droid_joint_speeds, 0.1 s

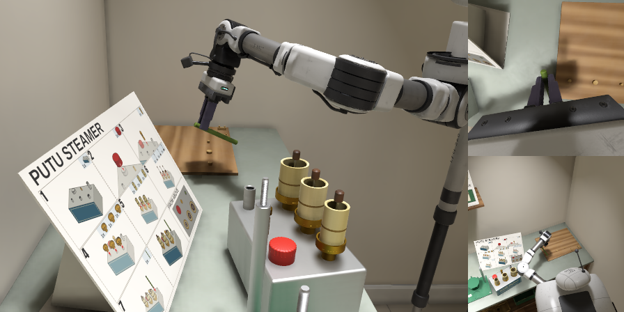R joints -51 101 83 99 95 91 -77, 808 40 154, 26 14 -96, 50 -87 1, 11. Torso joints 595. Camera 585 1030 473, 13 -92 -37, -99 -16 6

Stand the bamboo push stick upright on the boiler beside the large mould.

[-0.41, 0.13, -0.05, 0.57, 0.48, 0.03, -0.52, 1.00, 0.025]
